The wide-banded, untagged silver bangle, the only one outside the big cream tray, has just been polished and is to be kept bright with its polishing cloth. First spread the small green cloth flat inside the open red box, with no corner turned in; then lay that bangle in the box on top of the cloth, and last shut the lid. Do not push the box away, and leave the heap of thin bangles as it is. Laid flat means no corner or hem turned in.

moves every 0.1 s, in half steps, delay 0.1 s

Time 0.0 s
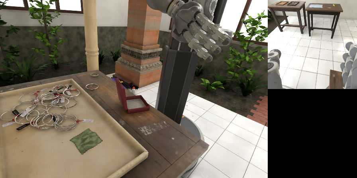C528 R572516371572545447438507422152t500408676i530590678m500590678r470590678e556401447

hold
Ri500503499r500503499
Ri500513494r500513494
Ri500520490r500520490
Ri500527483r500527483
Ri500521485r500521485
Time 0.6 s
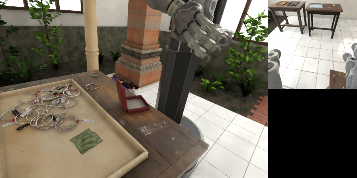C528 R572516371572545447438507422152t500408676i530606671m500590678r470606671e556401447

Ri500513490r500513490
Ri500507494r500507494
hold
Rt500501500i500501499m500499500r500501499
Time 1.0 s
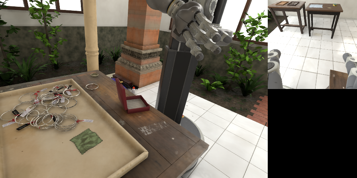C528 R572516371572545447438507422152t500407676i530624658m500590678r470624658e556401447

R489506488503506500500t500509500m500491500
R471518470508514500500t500512500m500488500
R456526457514522500500t500511499m500489499
R447530454516526502500t500509499m500490499
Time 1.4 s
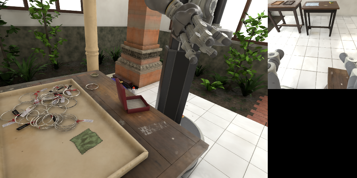C528 R568519367568547444433510427139t500417676i530625657m500579679r470625657e555402445

R446530455517528503500t500507500m500489500
R442534453520530503500t500507500m500488500
R439536451520532503500t500507500m500488500
R437538452518532505500t500507500m500488500
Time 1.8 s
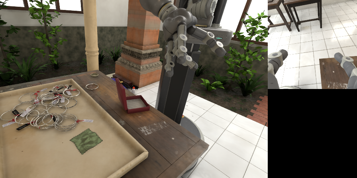C528 R555527356555556438419519445116t500426676i530625657m500565678r470625657e553405440

R437536458518532505500t500508500m500488500
R437536463520532503500t500508499m500488500
R438538467520532503500t500509500m500488500
R440538469518532505500t500509500m500488500
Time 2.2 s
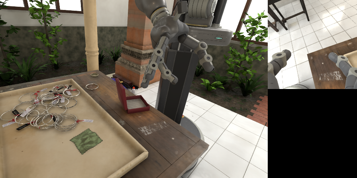C528 R541535347539566436408524468092t500435676i530625657m500551678r470625657e553408433

R440538472518532505500t500510500m500488500
R440538475520532503500t500510500m500488500
R440536477520532503500t500510500m500488500
R442536483518532505500t500511500m500488500
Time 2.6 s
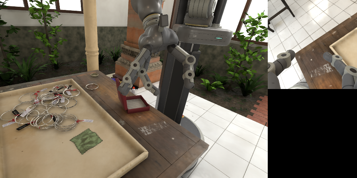C528 R529543341525575439404525491070t500444676i530625657m500538678r470625657e554412426

R447534487518532505500t500511500m500495500
R446534490520532503500t500512500m500495500
R448534492520532503500t500512500m500496500
R451534495518530505500t500512500
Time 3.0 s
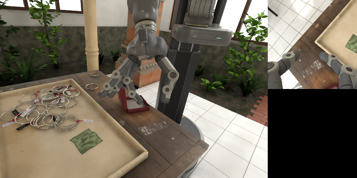C528 R515552338509585448405523521045t500458676i530625657m500527678r470625657e556417418

R453534498518530505500t500513500
R456532500520532503500t500503499i500499501m500494499r500499501
R462528503520532503500t500508497i500494505m500485495r500494505
R464526506520530503500t500503499i500499500m500498499r500499500
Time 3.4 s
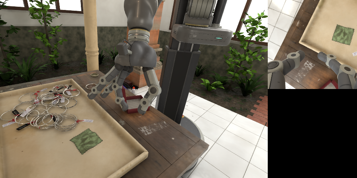C528 R504560338496592460413516546029t500469676i530624657m500522678r470624657e562425407

R464528506520530503500t500508499i500497502m500495499r500497502
R460530505520530503500t500501501i500504497m500509503r500504497
R453532498520524500500t500500501
R445534489520516495500
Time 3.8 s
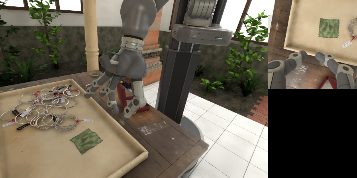C528 R495566339488596476425507566022t500474675i530624658m500520677r470624658e570436396

R440536483520508492500
R441534482519502491500
R447530479516500488500
R452528482510500490500
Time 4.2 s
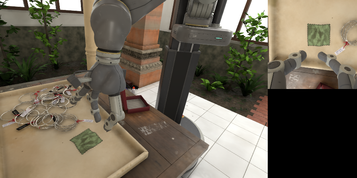C528 R483574336494600492429501571027t500473676i530625657m500524678r470625657e563457389

R458526485504500496500
R476514490
hold
hold
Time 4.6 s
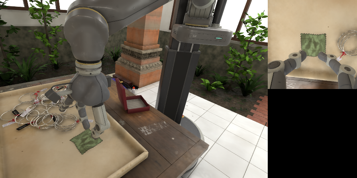C528 R476579333497600496429501571027t500473676i530625657m500524678r470625657e551471390

hold
R499500499
R497504500
R497508500
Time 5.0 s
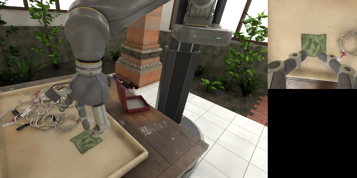C528 R476578333497600496429501571027t500473676i530625657m500524678r470625657e551471390

R496510501
R496510501
R496510501
R497510500
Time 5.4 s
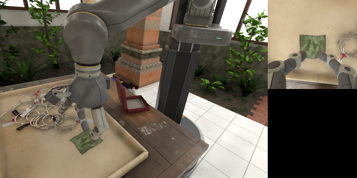C528 R475580333497600496429501571027t500473676i530625657m500524678r470625657e550473390

R499510501500498503500
R500510500
R501508499500500500500
R500510500
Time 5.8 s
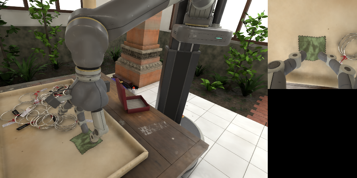C528 R474583333496600496429500570027t500473676i530625657m500524678r470625657e550474390

R499510501
R500510500
R500500500
hold
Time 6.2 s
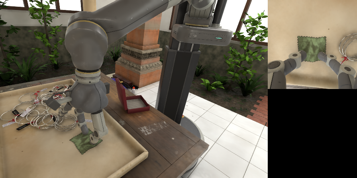C528 R474584334496600496429500570027t500473676i530625657m500524678r470625657e549475390

R501500499
hold
hold
hold
Rt500503500m500496500
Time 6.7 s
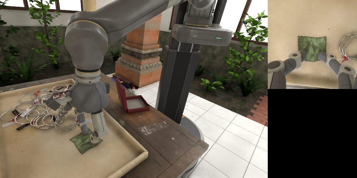C528 R474584334496600496429500570028t500473676i530625657m500524678r470625657e550475390

R500502500t500504500m500495500
Rt500504500m500495500
R500502500499500499500t500504500m500495500
Rt500504500m500495500
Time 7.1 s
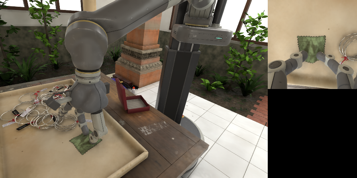C528 R474584333496600496429500570020t500477676i530625657m500520678r470625657e549475390

Rt500504500m500495500
Rt500504500m500495500
Rt500504500m500495500
Rt500504500m500495500
